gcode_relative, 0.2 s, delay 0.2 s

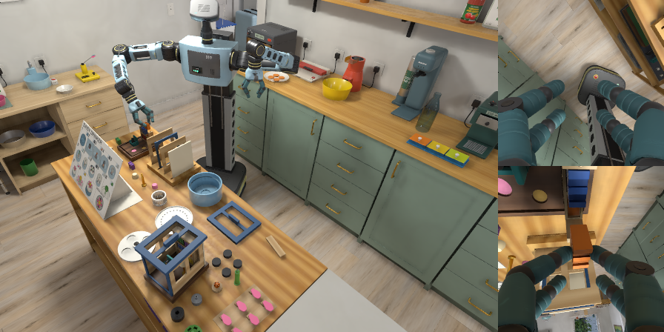R 467 -205 169, 15 57 -81, -91 40 12, 13, tips 19 -15 131, 19 15 133, -19 25 131, -19 -25 131. L 372 365 398, 0 0 -100, 35 -94 0, 33, tips 19 25 131, 19 -25 131, -19 -26 131, -19 26 131. Base. Camera 1753 711 1100, -75 -19 -63, -27 96 4

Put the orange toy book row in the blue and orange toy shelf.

T1 G91 G1 X-0.3 Y-0.5 Z-11.0 A0.0 B0.0 C0.0 S0.0
T2 G91 G1 X0.0 Y0.0 Z0.0 A0.0 B0.0 C0.0 S33.6
